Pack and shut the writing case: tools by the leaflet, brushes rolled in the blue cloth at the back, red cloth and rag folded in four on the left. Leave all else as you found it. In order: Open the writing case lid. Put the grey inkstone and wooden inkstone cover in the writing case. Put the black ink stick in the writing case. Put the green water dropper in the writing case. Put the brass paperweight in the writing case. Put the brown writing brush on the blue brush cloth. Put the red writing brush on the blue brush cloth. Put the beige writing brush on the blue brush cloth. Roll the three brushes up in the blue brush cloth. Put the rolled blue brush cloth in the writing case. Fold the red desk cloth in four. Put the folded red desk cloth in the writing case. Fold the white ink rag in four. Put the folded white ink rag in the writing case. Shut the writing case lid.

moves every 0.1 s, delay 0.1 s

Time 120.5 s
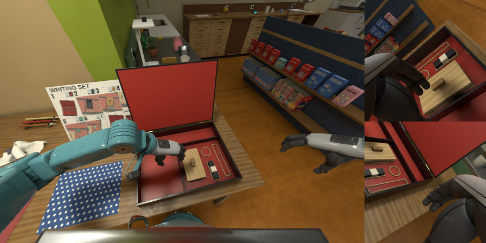C549 R594589294500600500437500577080t515499625i521594625m504594626e629509215 L487609301501600500406501466056t515488624i521418625m504418625e396578277 E500549

L455496496500497500500
L454497497499497500500
L454498498500496500500
L454499499500496500500
L454500500499496500500
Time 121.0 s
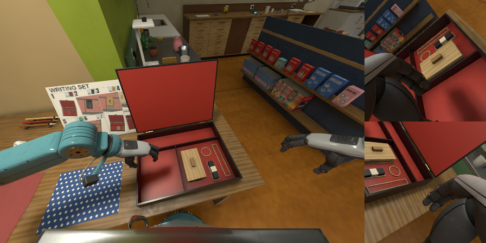C549 R594589294500600500437500577080t515499625i521594625m504594626e629509215 L463607299500600501409501459056t515488624i521418625m504418625e375564260 E500549

L454500503499496501500
L454500505500496501500
L454501506500496500500
L454501507500496500500
L454501508500497500500
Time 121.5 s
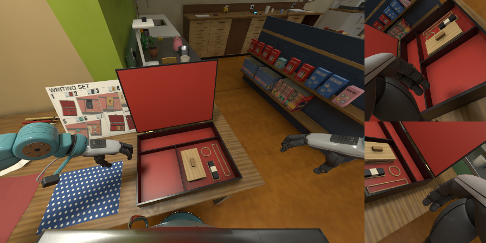C549 R594589294500600500437500577080t515499625i521594625m504594626e629509215 L438607300500600500412500453056t515488624i521418625m504418625e365543243 E500549

L455501509500497500500
L455502510500497500500
L455502511500496501500
L455502512500496501500
L456502512500497500500
